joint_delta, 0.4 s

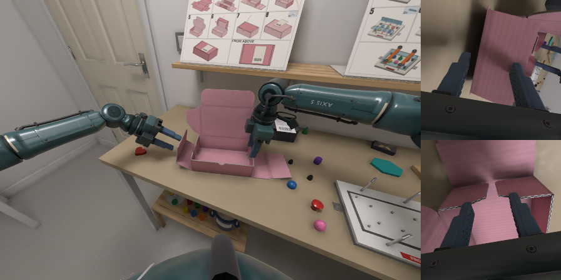R joints 100 32 -98 90 -80 83 -32, 503 -117 76, 3 8 -100, -100 1 -3, 47. L joints 80 59 -84 93 128 -53 21, 517 173 77, 17 -78 -60, -2 -62 79, 52. Torso joints 252. Base. Camera 114 6 413, 79 5 -62, 7 -100 0

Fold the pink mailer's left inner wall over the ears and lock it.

R494499496499498498497501 L486486487558452613561500 B500500500
